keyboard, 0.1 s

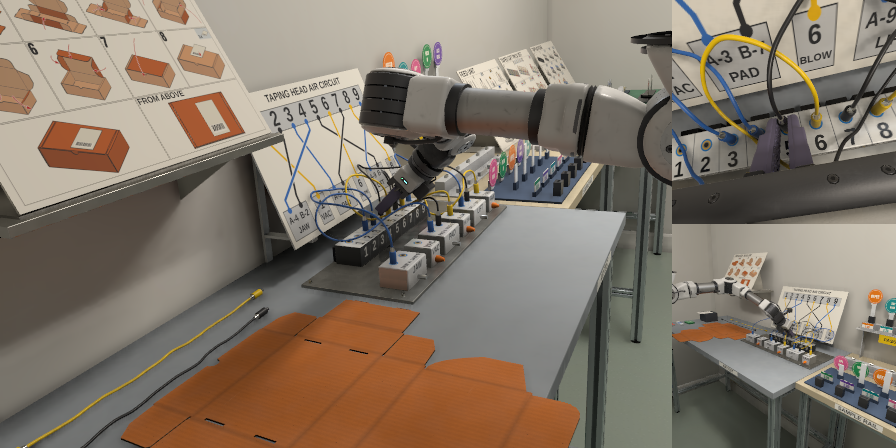R 68 381 1286, -62 70 37, 50 -1 87, 10. Base. Camera 458, -3 30 95, 100 9 0

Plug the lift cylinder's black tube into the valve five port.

> f5 w1 x10
